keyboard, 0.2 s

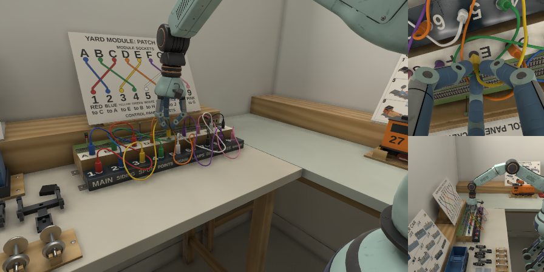R -104 216 725, -6 100 1, -99 -6 14, 10, tips 0 -13 146, 11 7 147, -11 7 147. Base. Camera 326, 1 33 94, 100 -4 0

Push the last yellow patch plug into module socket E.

> f1 l2 x7 thumb 0 3 -1 index -4 -3 -2 middle 4 -3 -2
